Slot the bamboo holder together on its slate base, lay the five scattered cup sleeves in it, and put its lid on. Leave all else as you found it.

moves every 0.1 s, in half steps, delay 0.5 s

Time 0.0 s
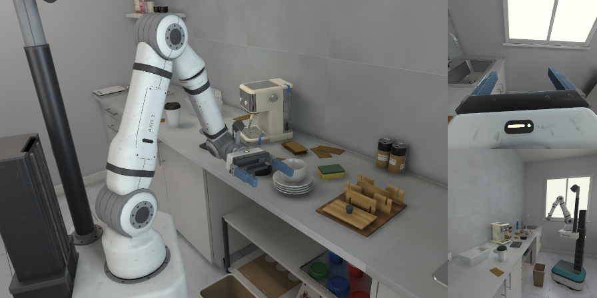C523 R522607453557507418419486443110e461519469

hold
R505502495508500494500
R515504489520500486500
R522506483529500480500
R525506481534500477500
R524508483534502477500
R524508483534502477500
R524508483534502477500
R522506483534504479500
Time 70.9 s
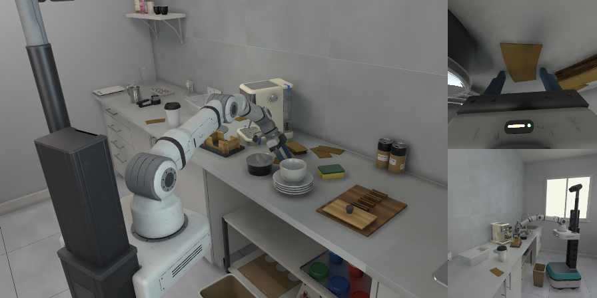C523 R557685624545587480539501592065e490594561

R500470500
R498440502500498500500
R487422513499486504500
R474432525498474510500
R470448534497466512500
R470464532495462511500
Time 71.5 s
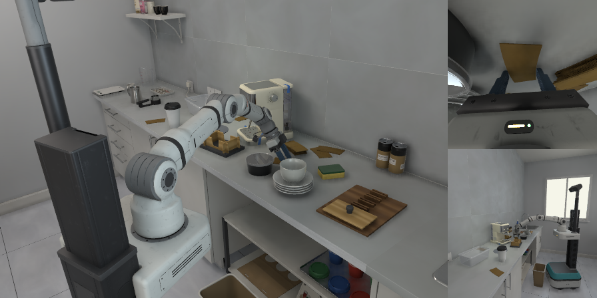C523 R557684624545587480539501592059e489593561

R471478526495460511500
R474484523497460512500
R475488519498460510500
R476488517498460508500
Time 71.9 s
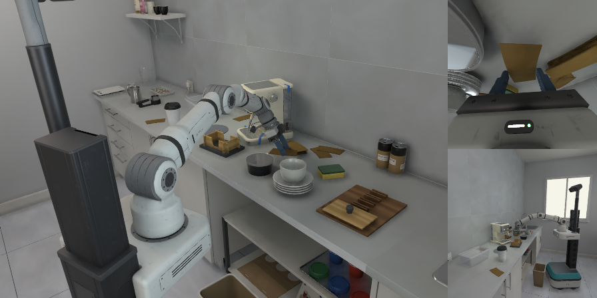C523 R554670628544589485527503596059e487582560

R476492515499460506500
R478492514501460506500
R481496512501460504500
R481494512501460504500
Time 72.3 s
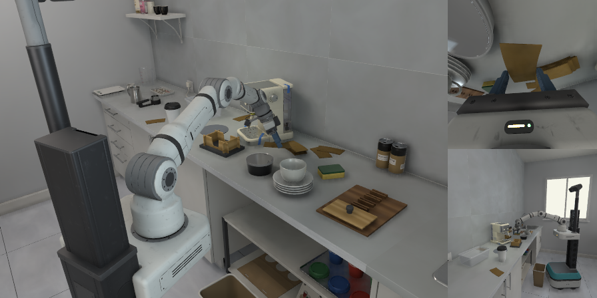C523 R549666633539592495499506600059e485577559

R479496512502458502500
R479496512502458502500
R477496511502460500500
R475494513502460498500
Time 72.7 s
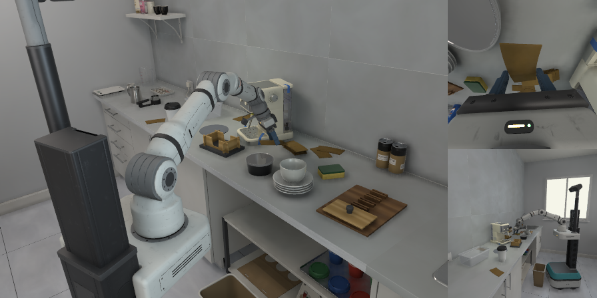C523 R544664636535594506467506594059e484571557

R470494514502460498500
R466494513505458497500
R462492516505460497500
R455490516505460495500
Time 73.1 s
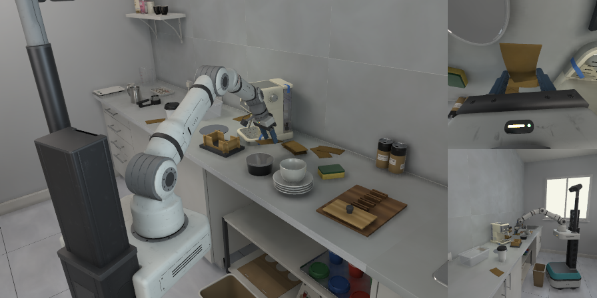C523 R540664639530594515444505583059e483566555

R448488519508460494500
R440486521508460494500
R424482526508460494500
R409480529508460494500
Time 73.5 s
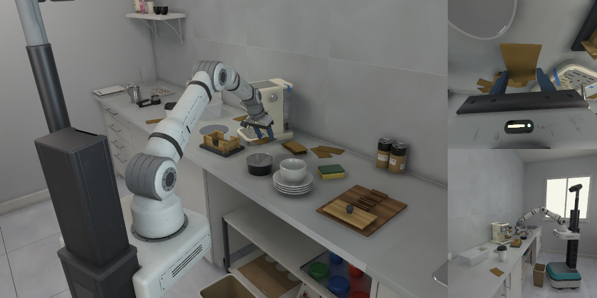C523 R534663641526593526423504563059e481561553

R410482533507460495500
R418488535505460497500
R430496537500460498500
R439502535498458500500
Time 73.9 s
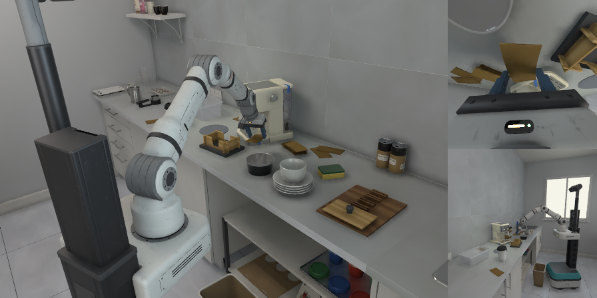C523 R522660646521591537408505539059e476556552

R449504536498458502500
R455506535498458502500
R459508536497458503500
R461510536499458504500
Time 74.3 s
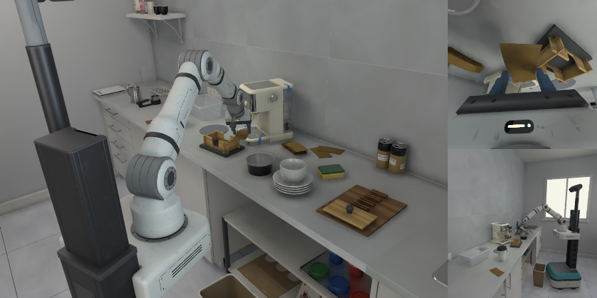C523 R505657653512588545401507512059e470554553

R465510535501460504500
R468510534501460504500
R470510534501460506500
R474512535503458507500
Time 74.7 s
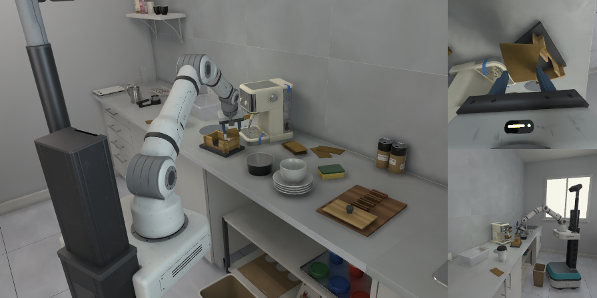C523 R494659661496589544402506479059e470560557

R476514535505460507500
R476512532505462507500
R483508519503476505500
hold
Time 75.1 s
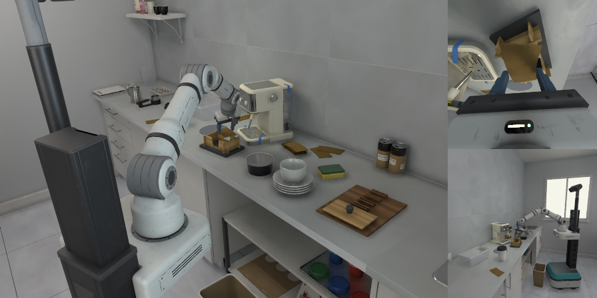C523 R488661667482589542411503455059e471571562

hold
R500498500
hold
hold
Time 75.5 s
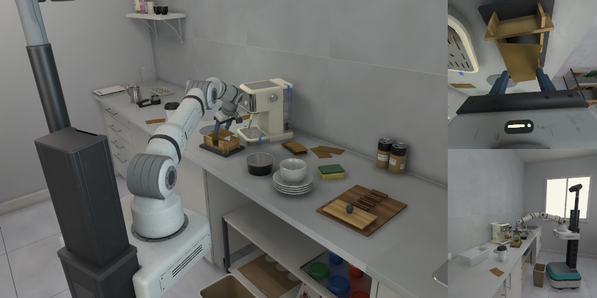C523 R482664674466587536427500432059e473588567

R496518501
R493538503498500502500
R493552503
R498550502
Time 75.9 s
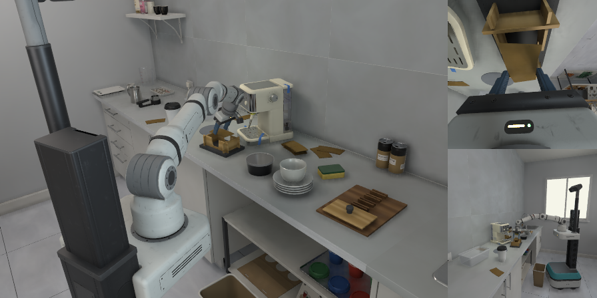C523 R482664674466587536427500432059e473588567

R498546500
R500544500
R500530500
hold
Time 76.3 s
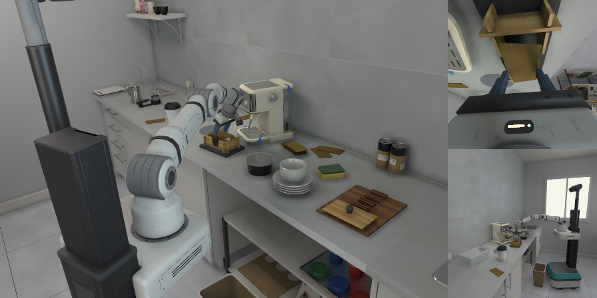C523 R481670675465587535427499432059e473594568

hold
hold
hold
R500500500500500500508
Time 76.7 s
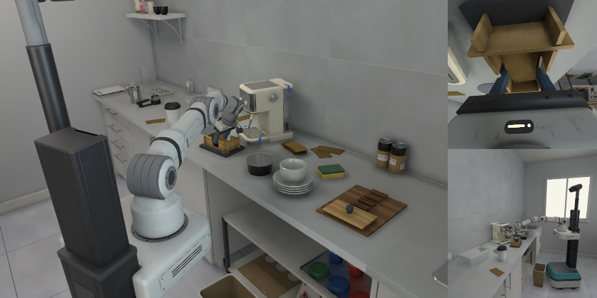C523 R481678675465587535427499432059e473599569

hold
hold
hold
hold
hold
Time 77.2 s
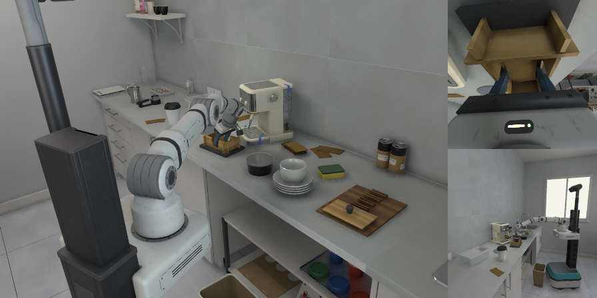C523 R481679675465587536427499432059e473599569

R500460500
R500420498
R503390495
R509394486498504500500
R532406466495516497500
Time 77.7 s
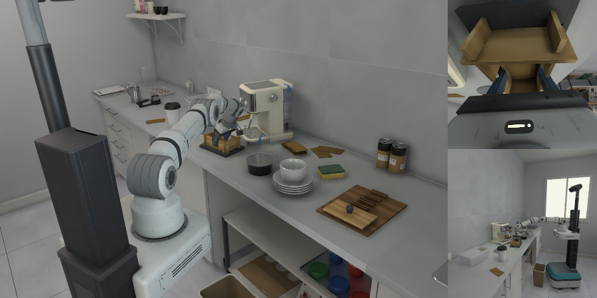C523 R481679675465587535427499432067e473599569

R554424443491526494500
R570438426491532494500
R575450423491536496500
R577454423491538494500
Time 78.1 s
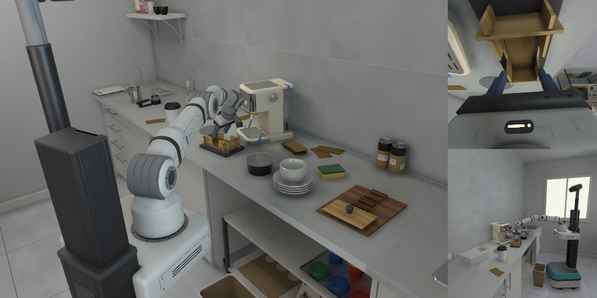C523 R482660674466587536426499433067e473586567

R577454421491538494500
R575452421493538494500
R577454421495538495500
R577454423497536493500
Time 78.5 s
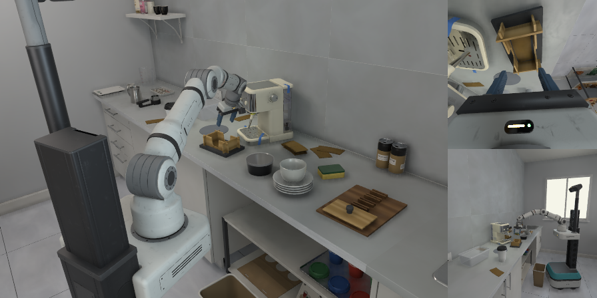C523 R495647661477590537413498450067e475563557

R577452421497536493500
R577452421499538494500
R577452421501538494500
R577452423501538494500
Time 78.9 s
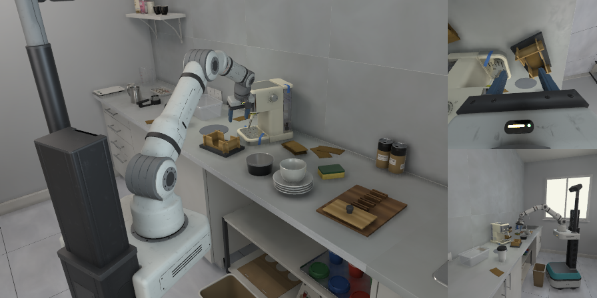C523 R509639647489592537404500472067e477548545

R575452423503538495500
R575452423504538493500
R575452421506538493500
R577450421508536494500
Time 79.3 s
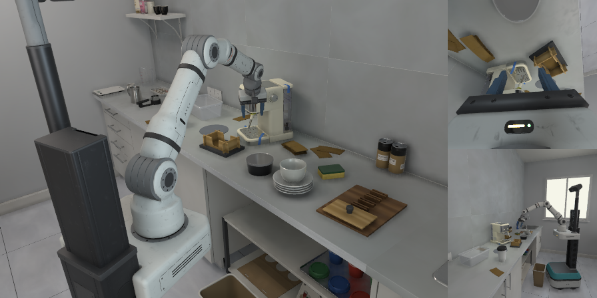C523 R525629631503592538400504498067e478537533

R577450421510536494500
R577450421510536494500
R575450421512536494500
R575452421512536494500
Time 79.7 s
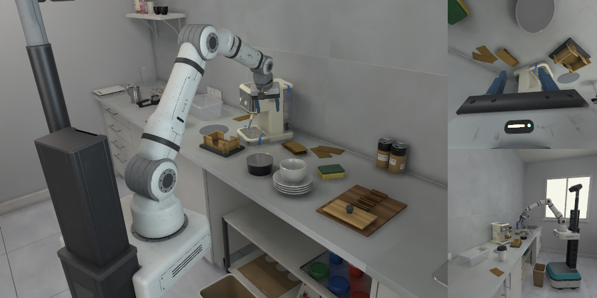C523 R540619615518591538403508525067e478529521

R575450423514536493500
R570454428513532495500
R561460438513528495500
R538476461
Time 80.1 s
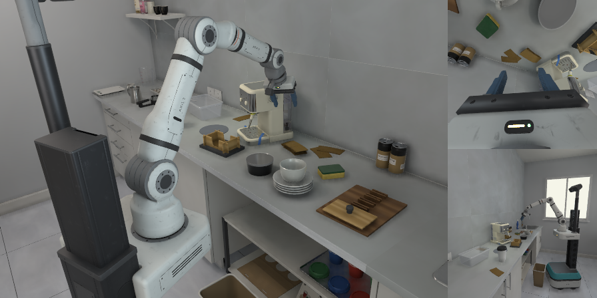C523 R558608597532587538415509552067e477524511

R513490487502506498500
hold
hold
hold
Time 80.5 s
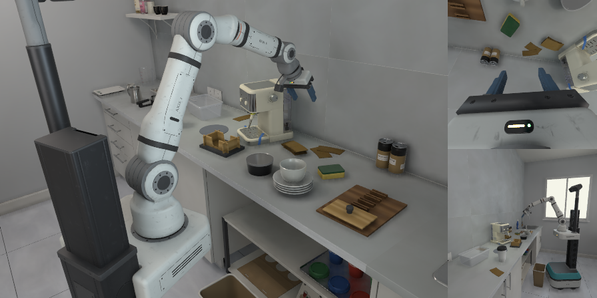C523 R571599584543582537428506569067e477521503

B499500505
B496500514
B493500526
B491500540
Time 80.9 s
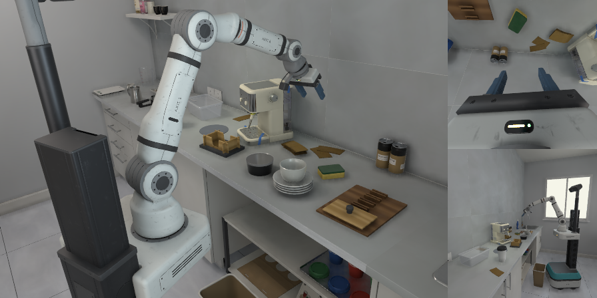C523 R574597581546581537431505572067e477521503

R498498502 B489500553
B486500566
R498498500 B484501577
R497498497 B484503587
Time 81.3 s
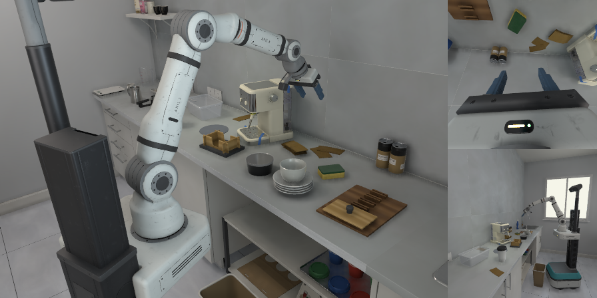C523 R571597582545581538430506571067e476521502

R497502505 B482503600
B479502612
B478503620
R498498500 B478505626
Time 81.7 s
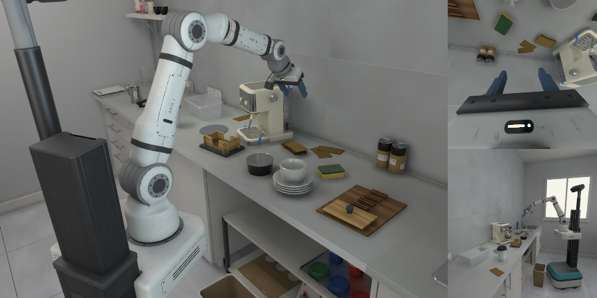C523 R554597591540581543422506563067e469521501

R495502505 B477505636
B478505642
B481508640
B482508640
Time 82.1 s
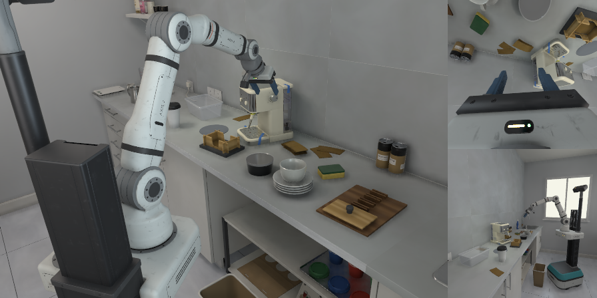C523 R523597605531581550411506546067e458521500

B480505638
B483509627
B486512614
R492506506 B484509606
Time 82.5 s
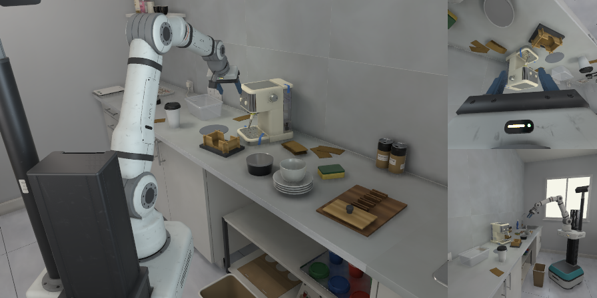C523 R482597614519581556403506524067e445521496

B486511597
R507496497 B488515577
R492504506 B489515567
B490514556
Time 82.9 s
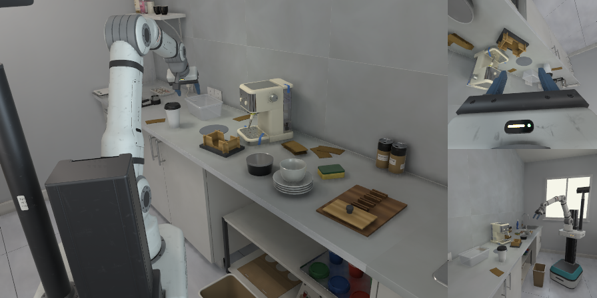C523 R446597615507581558400506504067e433521491

R509496498 B494516541
R498502502
hold
R508498500
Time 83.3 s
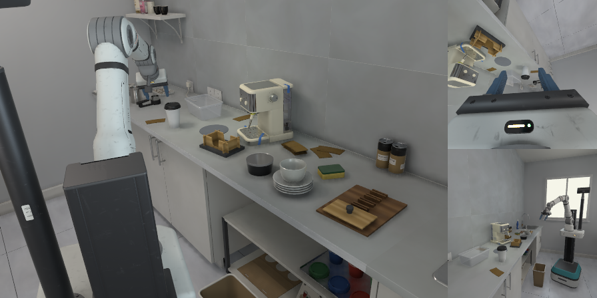C523 R420598612498581558401506488067e426521488

hold
hold
R502500498
hold
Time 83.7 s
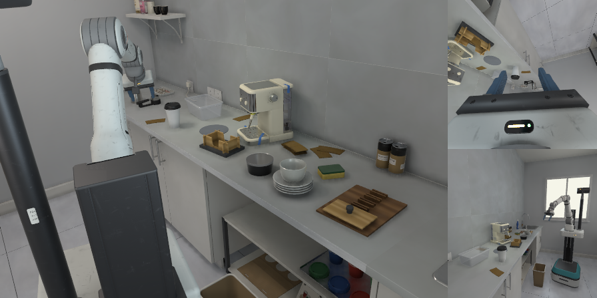C523 R410597611494581558402506482067e423521487

hold
hold
B500500500
B502500500
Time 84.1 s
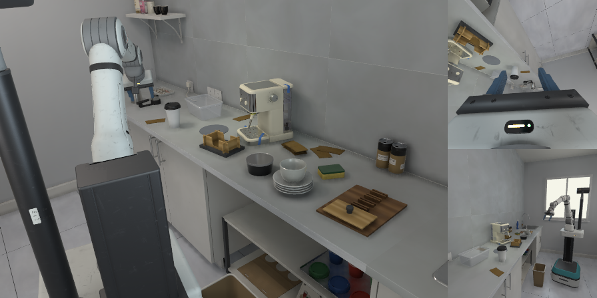C523 R410597611494581558402506482067e423521487

B505500501
B508500502
B514500503
B519500504
B525500504
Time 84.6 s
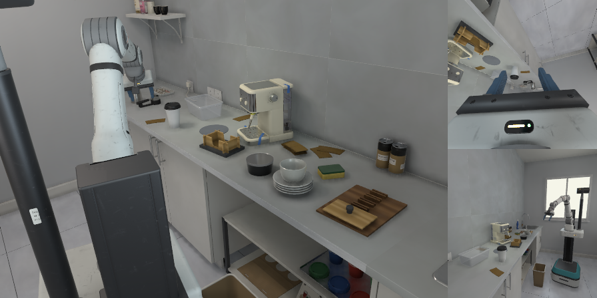C523 R410597611494581559402506482067e423521488

B530500504
B534500504
B538500505
B542501507
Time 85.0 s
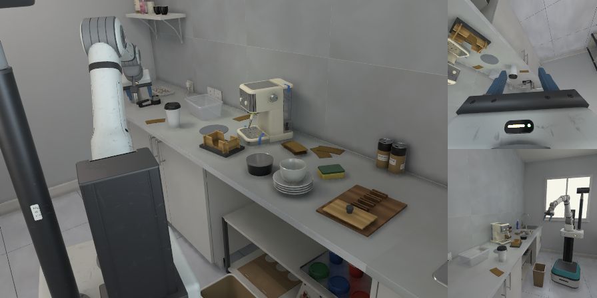C523 R406597615493581558402506480067e420521493

B545501508
B548501509
B550501510
B552501511
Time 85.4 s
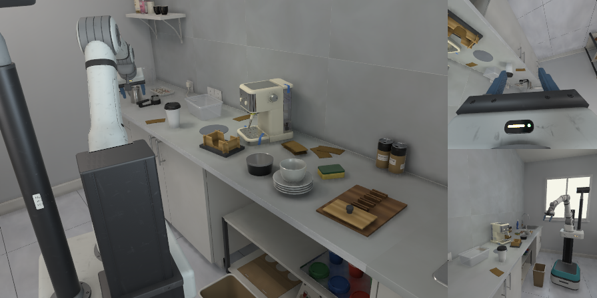C523 R396597628492581558403506478067e413521505

B554502511
B555502512
B555502511
B555502510
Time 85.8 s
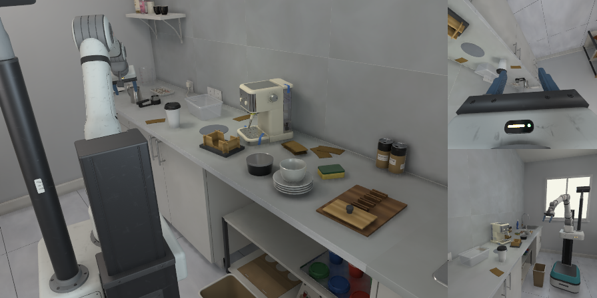C523 R384597642490581558403506475067e403521522

B555503510
B554503510
B553503508
B551503506
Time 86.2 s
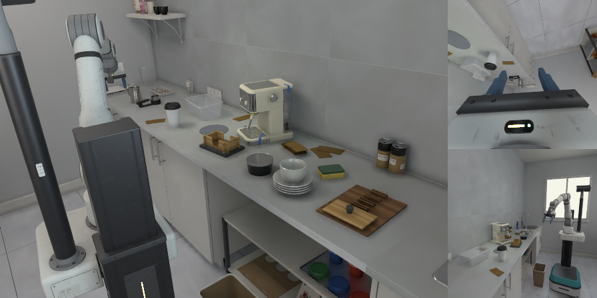C523 R367597660488581557404506472067e390521541

B549503506
B546503504
B543504504
B539504502
